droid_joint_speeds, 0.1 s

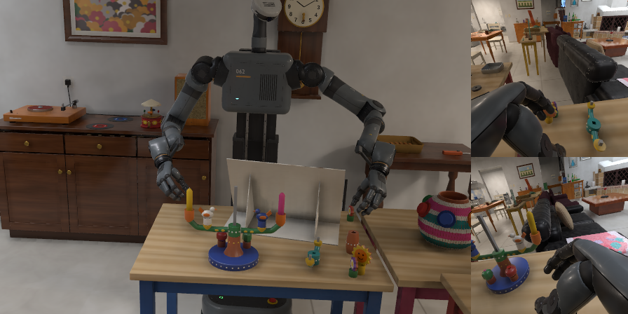R joints -14 31 -8 115 45 -40 39, 519 -229 154, 19 70 -69, 97 -26 1, 39, tips 17 19 124, 26 75 125, 6 75 125, -13 40 67. L joints 4 62 -18 98 69 -32 36, 589 369 171, 14 -53 -83, -97 -23 -2, 52, tips 16 -13 124, 27 -81 125, 6 -81 125, -13 -40 66. Torso joints 736. Base. Camera 2115 69 754, -96 -7 -28, -8 100 3

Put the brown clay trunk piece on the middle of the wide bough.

[0.00, 0.00, 0.00, -0.01, 0.01, 0.00, -0.01, 0.59, 0.000, 0.000, 0.000, 0.000, 0.000, 0.000, 0.000, 0.000, 0.000, 0.000, 0.000, 0.000, 0.11, -0.17, -0.01, -0.63, 0.95, -0.07, -1.22, 0.37, -0.004, 0.015, 0.000, 0.001, -0.010, 0.000, 0.000, -0.015, 0.000, 0.000, 0.000, 0.000, 0.000, 0.000, 0.000, 0.00]
